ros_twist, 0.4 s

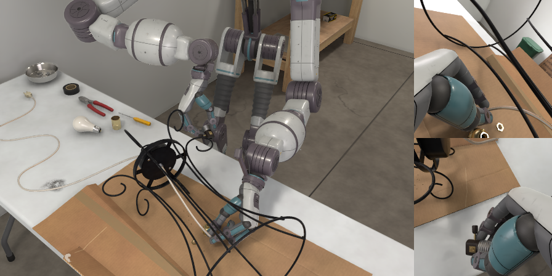R 532 49 855, 7 56 -83, 52 -73 -44, 20, tips 23 37 153, 30 78 154, 6 77 154. L 866 213 776, 56 -62 -54, -67 -73 14, 0, tips 22 -46 155, 25 -69 156, 9 -54 93. Camera 1541 467 1667, -73 -30 -61, -38 92 0

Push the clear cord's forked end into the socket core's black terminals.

right_twist: {linear: {x: 0.000, y: 0.000, z: 0.000}, angular: {x: 0.00, y: 0.00, z: 0.00}}
right_gripper: {position: 0.005}
right_thumb: {thumb_x: -0.003, thumb_y: 0.000, thumb_z: 0.000}
right_index: {index_x: 0.000, index_y: 0.000, index_z: 0.000}
right_middle: {middle_x: 0.000, middle_y: 0.000, middle_z: 0.000}
left_twist: {linear: {x: 0.000, y: 0.000, z: 0.000}, angular: {x: 0.00, y: 0.00, z: 0.00}}
left_gripper: {position: 0.000}
left_thumb: {thumb_x: 0.005, thumb_y: -0.056, thumb_z: -0.022}
left_index: {index_x: 0.011, index_y: 0.052, index_z: -0.021}
left_middle: {middle_x: 0.000, middle_y: 0.003, middle_z: -0.008}
